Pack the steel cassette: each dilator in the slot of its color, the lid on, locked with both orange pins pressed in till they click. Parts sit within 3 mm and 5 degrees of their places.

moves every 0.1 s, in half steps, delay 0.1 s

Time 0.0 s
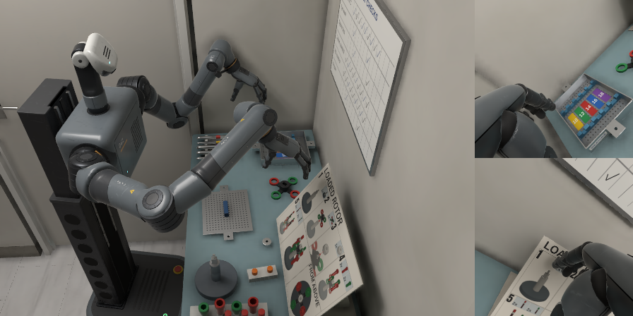C543 R529727482500600500599500486096t517487622i529606624m506607625r482607621e449700418 L504748600500600500401500514096t517513622i529394623m506393625r482393621e429772607

hold
Lm500502500
Lm500519499r501511502
Lm500544486r504542495
Li500501500m500555464r505563468
Lm500540458r503550450
Lm500517470r501522457
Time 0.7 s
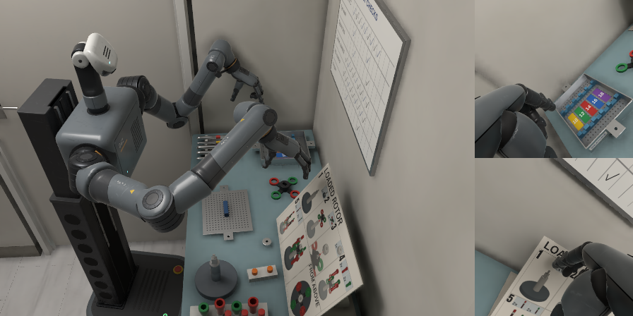C543 R529727482500600500599500486096t517487622i529606624m506607625r482607621e449700418 L504748600500600500401500514075t517513622i529395624m506447599r487450602e429772607

hold
Lm500501494r500501493
Li500501501m500500495r500500495
L503502494500502498500t500494502i499511502
L505506483501504492500t500489502i498516502r500499498e485502506
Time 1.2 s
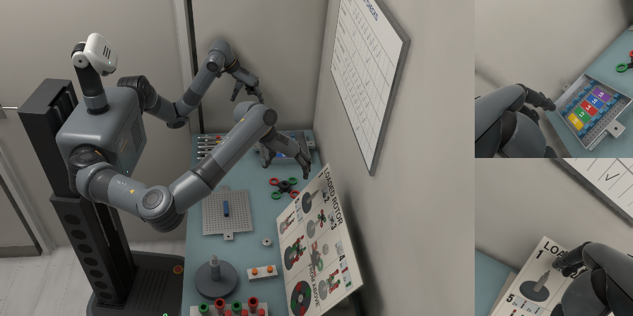C543 R529727482500600500599500486096t517487622i529606624m506607625r482607621e449700418 L504748600500600500401500514070t517513622i529396624m506456576r487460568e429772607

L510510465504506487500t500488501i499513500e467504515
L516516450506510479500t500488500i499509499e462510508
L520520439506514475500t500490500i499510500e461518491
L523524433507516473500t500488500i499512500e463522482
L524526431507516471500t500488500i499512500
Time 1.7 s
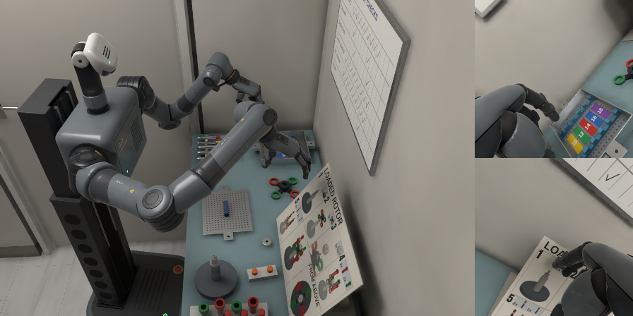C543 R529727482500600500599500486096t517487622i529606624m506607625r482607621e449700418 L509752588517598505404516524041t517495624i527417625m506456575r487460567e421774608

L524526431507516469500t500490500i499512500
L526524431505516470500t500491500i499512500
L524524431505516470500t500493500i500505500
L524526431507516471500t500491500i500504500
L525528433507516471500t500501500i500503500
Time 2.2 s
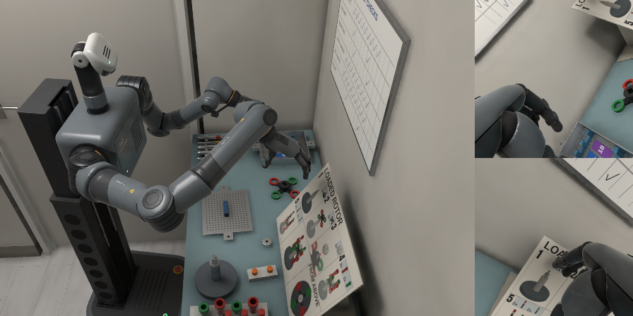C543 R529727482500600500599500486096t517487622i529606624m506607625r482607621e449699418 L517759569544589506417539540019t517480624i525433625m506456575r487460567e412779603

L523526435507514471500t500492498i499512497m500501499r500500499
L523526437507514473500t500497500i500501500m500501500r500501500
L519520448504512476500t500495500r500500501
L514514466503508484500t500498500i500499500r500500501
L507508481501506492500i500498500
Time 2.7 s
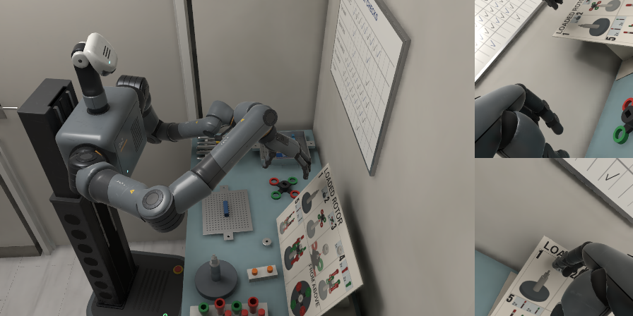C543 R529728482500600500599500486096t517487622i529606624m506607625r482607621e449699418 L524765553565576505433554552010t517473624i525437625m506457575r487460567e406783596

Lt500499500
hold
hold
hold
R500496500 L500496500
R500488500e500488500 L500488500e500490498
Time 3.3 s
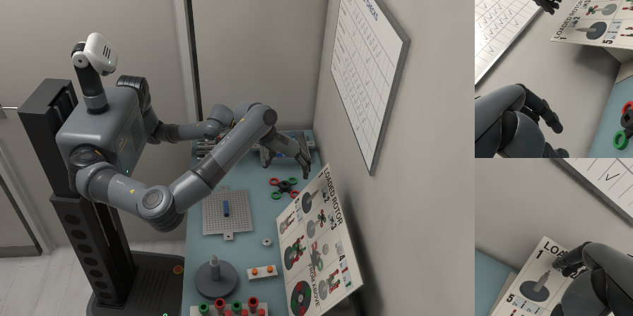C543 R529727482500600500599500486096t517487622i529606624m506607625r482607621e449699418 L524766551567574504436555553009t517472623i525436625m506457575r487460567e406783596

R500476500e500476500 L500476500e498476498
R498464500e500464500 L498464500e498464498
R498456500e500458500 L498456500e500460500
R498448500e500454502 L500448500e506458501
R500450500e500456502 L500450500e506458501
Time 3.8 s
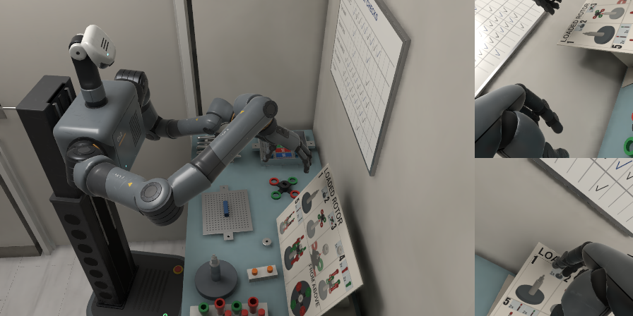C543 R529720482500600500599500486096t517487622i529606624m506607625r482607621e449692418 L524758551567574504436555553009t517472623i525436625m506457575r487460567e406776596

R500456500e500458500 L500456500e502458502
R500458500e500458500 L500458500e500458500
R500458500e500458500 L500460500e498460500
R500458500e500458500 L500458500e500460500
R500462500e500460500 L500462500e498460500
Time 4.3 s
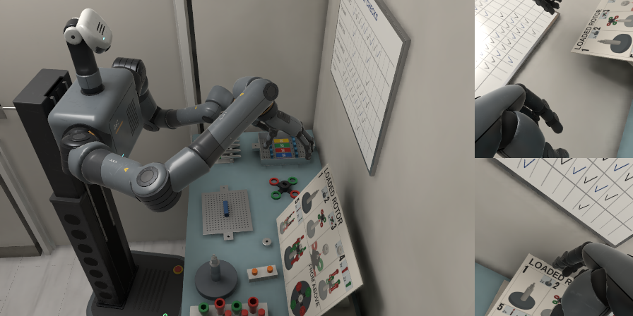C543 R529707482500600500599500486096t517487622i529606624m506607625r482607621e449680418 L524745551567574504436555553009t517472623i525436625m506457575r487460567e407764596

R500462500e500460500 L500460500e498460500
R500460500e500460500 L500460500e498460500
R500456500e500460500 L500456500e500458500
R498456500e500458500 L500456500e500458500
R498458500e500458500 L498458500e498458502
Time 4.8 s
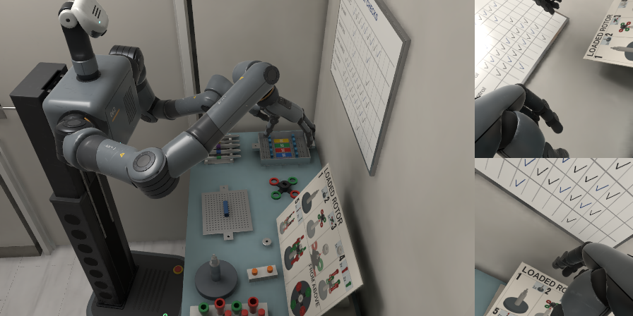C543 R529694482500600500599500486096t517487622i529606624m506607625r482607621e449666418 L524733551567574504436555553009t517472623i525436625m506457575r487460567e407751596

R500460500e500458500 L498460500e498458502
R500460500e500458500 L500460500e500460500
R500462500e500462500 L500464500e498460500
R500472500e500466498 L500472500e492462499
R500484500e500478498 L500484500e492474497
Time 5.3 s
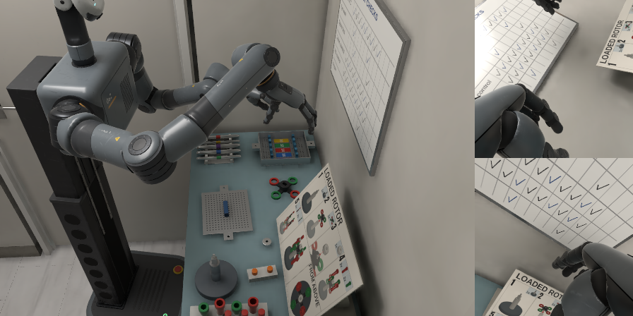C543 R529684482500600500599500486096t517487622i529606624m506607625r482607621e449657418 L524723551567575504436555553009t517472623i525436625m506457575r487460567e407742596

Le496492499
hold
hold
hold
hold
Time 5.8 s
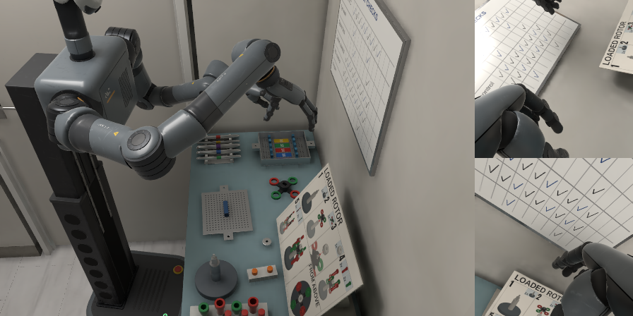C543 R529683482500600500599500486096t517487622i529606624m506607625r482607621e449655418 L524721551567574504436555553009t517472623i525436625m506457575r487460567e406738596

B500500498
B501500492
L500498500 B503500481
R500500498 B504500468
L503500494 B505500457
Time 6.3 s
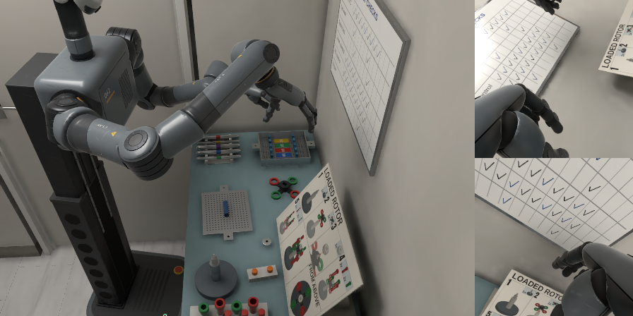C543 R529682479500600500599500484096t517487622i529606623m506607625r482607621e447655416 L525721548567574502437555555009t517472623i525436625m506457575r487460567e408738595

R499500492 B506500448
B508500441
L498498498 B509499435
B509499430
R500500500 L500500498 B509499425
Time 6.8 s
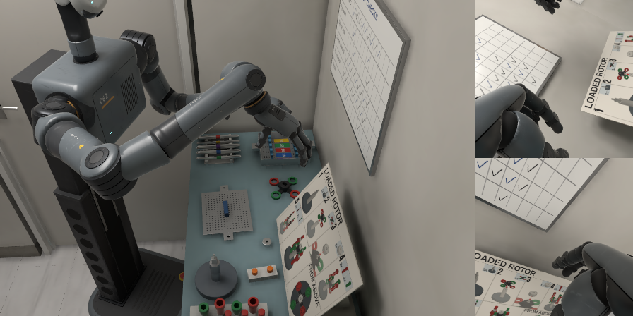C543 R521682447500600500593500464096t517487622i529606623m506607625r482607621e428655403 L532721515566574489449555566009t517472623i525436625m506457575r487460567e427738586

B510499423
B510499422
B510499424
B509499426
B509499430
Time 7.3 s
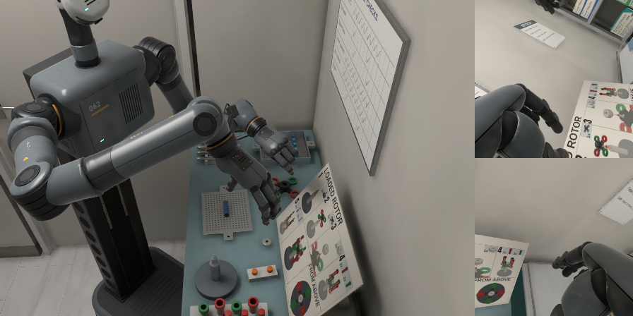C543 R500683406500600501579501439096t517487622i529606624m506607625r482607621e398655391 L530721469560575470471555578009t517472623i525436625m506457575r487460567e450738566

B508499437
B507499445
L499498504 B506499453
B505500462
R501500504 B504500473
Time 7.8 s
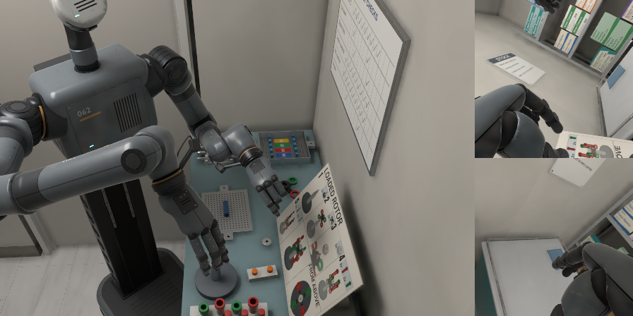C543 R475683380500600501562500422096t517487622i529606624m506607625r482607621e372655389 L519721433551575457490555583009t517472623i525436625m506457575r487460567e463738547

B502500484
R505498505 L503500505
hold
hold
R500500500
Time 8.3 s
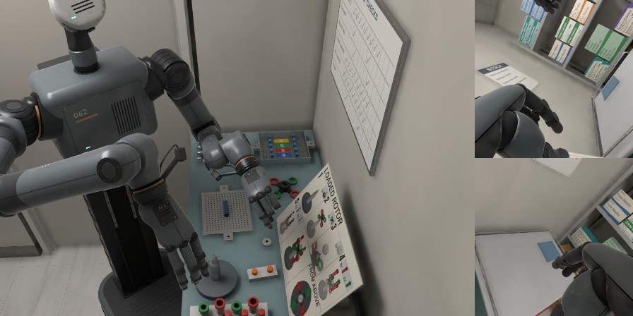C543 R469682375500600501558500419096t517487622i529606624m506607625r482607621e367655389 L515721426549574454494555583009t517472623i525436625m506457575r487460567e466738542

hold
hold
hold
hold
L500500498
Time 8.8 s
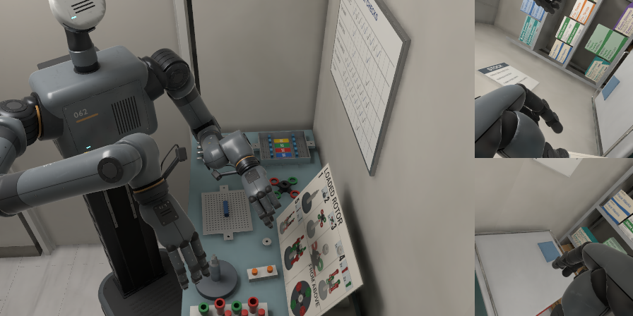C543 R469683375500600501558500419096t517487622i529606623m506607625r482607621e367655389 L515721426549575454494555583009t517472623i525436625m506457575r487460567e466738542

L496506485497506495500
L491516468491514490500
L487528457488522488500
L483536455488528486500
L481544466490532486500
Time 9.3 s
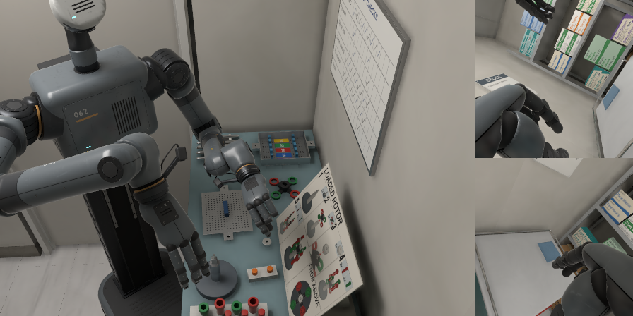C543 R469682375500600501558500419096t517487622i529606624m506607625r482607621e367655389 L513724419548569446506559580009t517472623i525435625m506457575r487460567e468738543

L479548480494534489500
L480548497498534489500
L482548509500536490500
L485548520503536492500
L487546530507536493500
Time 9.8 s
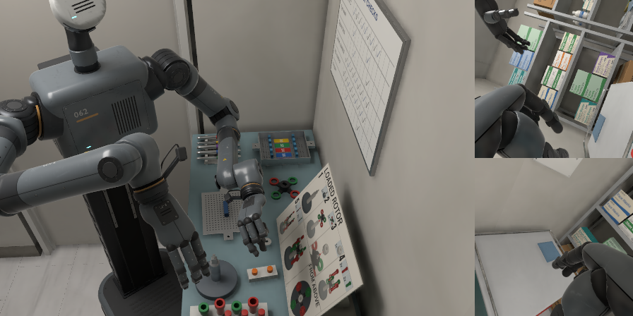C543 R469682375500600501558500419096t517487622i529606623m506607625r482607621e367655389 L507736415536561430537560571009t517472623i525435625m506457575r487460567e484726552

L489542539510536491500
L490538547512536492500
L493532556512534492500
L494528562513532492500
L493524566515534492500
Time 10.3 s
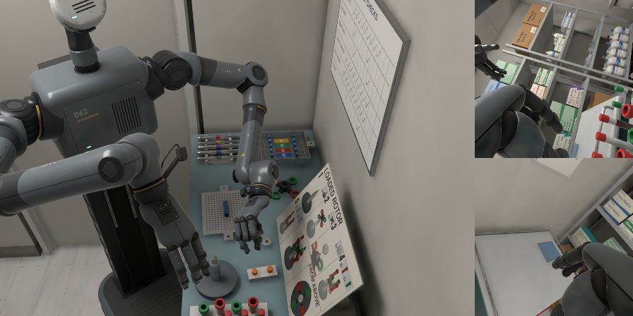C543 R469683375500600501558500419096t517487622i529606623m506607625r482607621e367655389 L504747425517565426563551559009t517472623i525435625m506457575r487460567e507695556

L494518570515534492500
L494512574518534491500
L491510576518534491500
L489506577516532490500
L486502581516532490500
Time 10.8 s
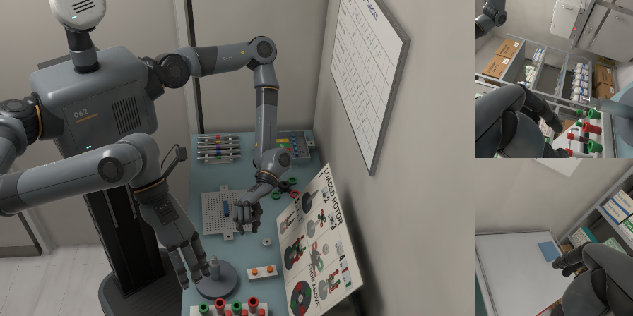C543 R469682375500600501558500419096t517487622i529606624m506607625r482607621e367655389 L501752445501574433582537543009t517472623i525435625m506457575r487460567e512672555

L484498583518534491500
L482496582517534493500
L480494582517534493500
L478494583515534492500
L473492587515534492500
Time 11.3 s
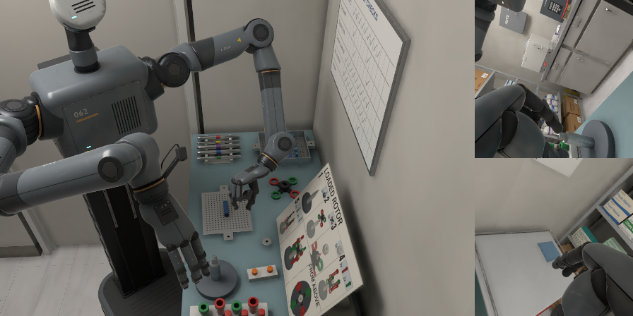C543 R469682375500600501558500419096t517487622i529606624m506607625r482607621e367655389 L497752467490584446595524520009t517472623i525435625m506457575r487460567e510660559

L469492586515534492500
L467492588515534492500
L465494587515536492500
L463496589513536494500
L463498589513534494500
